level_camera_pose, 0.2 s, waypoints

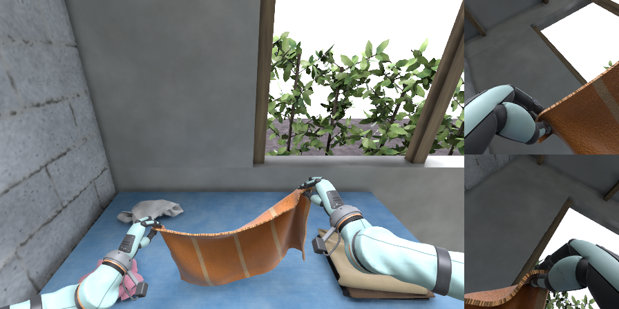R 183 327 477, -34 47 81, 0 -86 50, 0, tips 13 38 105, 19 43 106, 3 41 105. L -210 451 473, 34 47 81, 0 87 -50, 0, tips 11 -38 103, 19 -45 105, 3 -43 104. Base. Head 0 24. Camera 1546, 0 43 90, 100 0 0
R546582369466547581500414550000t500500500i500500500m500500500 L448613368534547581500587450000t500500500i500500500m500500500 B500500500 E500500

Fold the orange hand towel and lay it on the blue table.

R548588369466548581500414550000t506541471i495470481m502485491 L446607368534547581500587450000t508465475i496526484m502512493
